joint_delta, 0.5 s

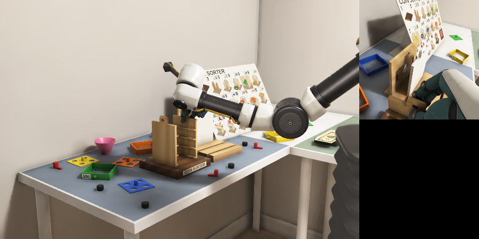R joints 44 6 64 -42 -95 113, 591 -425 157, 40 -24 -89, -45 -89 5, 1, tips 17 39 125, 26 56 125, 6 55 124, -10 43 56, -22 42 51. Torso joints 343. Base. Camera 339 992 516, 18 -95 -24, -98 -19 -1

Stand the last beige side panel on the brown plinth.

R489499490501515516499t503543473i494481490m498478486r500500500l501499500 B500500500
